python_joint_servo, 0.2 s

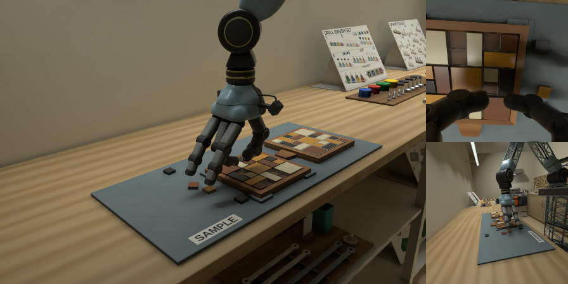R joints 5 43 17 103 -18 36 -52, 720 84 55, 0 1 -100, 29 96 1, 18, tips 0 -23 158, 30 116 164, 0 19 161, -30 116 163. Torso joints 556. Camera 378 738 376, 50 -79 -35, -85 -52 -3
arm.servo_j([0.096, 0.743, 0.292, 1.803, -0.319, 0.637, -0.900])
arm.gripper.move(0.018)
arm.move_thumb(0.000, -0.023, 0.158)
arm.move_index(0.030, 0.116, 0.164)
arm.move_middle(0.000, 0.019, 0.161)
arm.move_ring(-0.030, 0.116, 0.163)
torso.move(0.556)

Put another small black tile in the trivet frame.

arm.servo_j([0.081, 0.805, 0.303, 1.657, -0.318, 0.722, -0.926])
arm.gripper.move(0.024)
arm.move_thumb(0.000, -0.025, 0.158)
arm.move_index(0.030, 0.123, 0.158)
arm.move_middle(0.000, 0.022, 0.161)
arm.move_ring(-0.030, 0.123, 0.158)
